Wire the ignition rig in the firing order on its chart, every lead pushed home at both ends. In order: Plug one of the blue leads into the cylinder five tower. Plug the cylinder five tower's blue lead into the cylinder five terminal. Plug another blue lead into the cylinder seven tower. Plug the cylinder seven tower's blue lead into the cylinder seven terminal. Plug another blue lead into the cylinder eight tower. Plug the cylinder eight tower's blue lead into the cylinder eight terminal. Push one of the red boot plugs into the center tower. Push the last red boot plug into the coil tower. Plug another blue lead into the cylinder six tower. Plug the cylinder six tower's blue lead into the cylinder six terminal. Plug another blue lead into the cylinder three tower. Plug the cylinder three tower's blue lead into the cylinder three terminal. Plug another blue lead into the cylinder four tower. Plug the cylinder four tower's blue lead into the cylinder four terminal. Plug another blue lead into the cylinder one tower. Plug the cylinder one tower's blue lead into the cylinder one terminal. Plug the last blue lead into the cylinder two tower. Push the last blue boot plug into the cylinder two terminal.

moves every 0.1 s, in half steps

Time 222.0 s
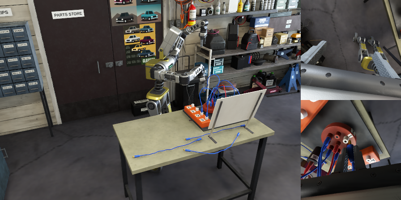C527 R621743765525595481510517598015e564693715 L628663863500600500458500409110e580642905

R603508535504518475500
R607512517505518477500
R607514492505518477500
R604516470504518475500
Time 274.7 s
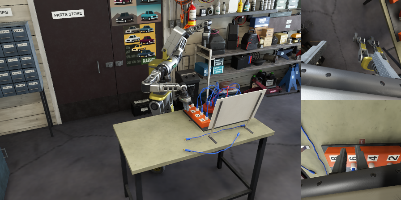C527 R568755690516599498451509586021e488695686 L636662860500600500458500409110e587641901

R493502429479498532500
R493504429479498532500
R493508429479498532500e552504487
R494510430479498532500
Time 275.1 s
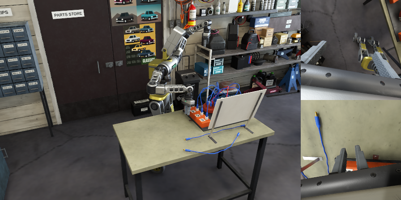C527 R566756675492598484447509584021e499697683 L636662860500600500458500409110e587641901

R494512430479496532500
R492518431481496531500
R493520433481498531500
R493520433480498534525
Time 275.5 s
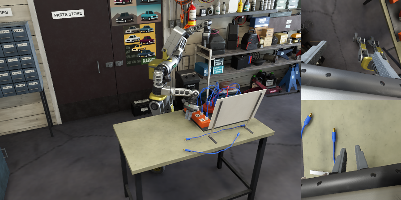C527 R565759660469590469443508582021e510700682 L636662860500600500458500409110e587641901

R494522435480498534500
R494524435482498533500
R494526435481496531500
R495530437481496531500
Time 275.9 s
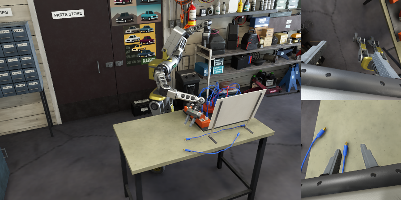C527 R563764646449575457440504580046e523704683 L636662860500600500458500409110e587641901

R496538443482498533500
R496544452482498530500
R498546471487498523500
R499542487493498513500
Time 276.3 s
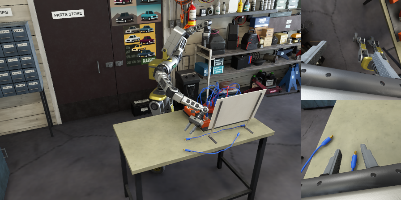C527 R562773636435556449439500579046e538711688 L636662860500600500458500409110e587641901

R500528496496498505500
hold
hold
hold
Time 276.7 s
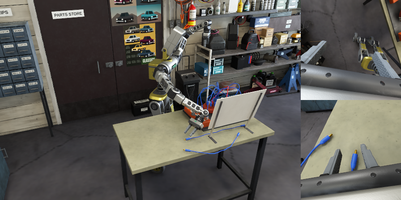C527 R562776635434554448438500578046e540714690 L636662860500600500458500409110e587641901

R501522502500500500484
R501540502499500503500
R503544501
R503536501
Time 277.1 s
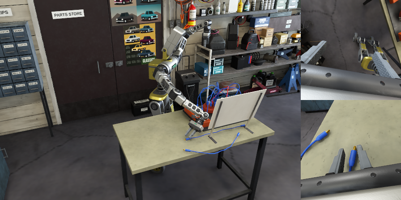C527 R563783635433553448438500579030e543718693 L636662860500600500458500409110e587641901

R501528502
R500522500
R500512500
hold
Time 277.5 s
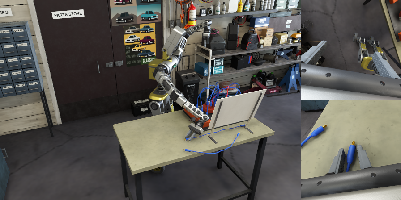C527 R563787635433553448438500578030e546722696 L636662860500600500458500409110e587641901

R500500500
R500500500498500501470
R500500500
R500500500500500500500
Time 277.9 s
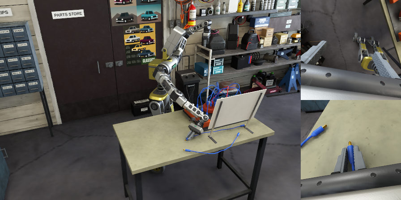C527 R563787636433552447438500578014e546722696 L636662860500600500458500409110e587641901

hold
R497498499
R487480498502502499500e482476480
R472460495504504498500
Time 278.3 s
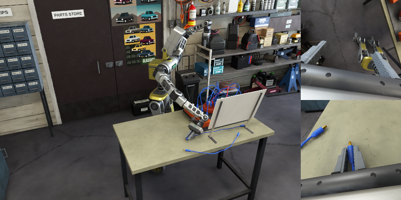C527 R562786635433553448438500579014e544720694 L636662860500600500458500409110e587641901

R442460493510510492500
R413470495514516488500
R396480493514520488500
R392486495515522490500
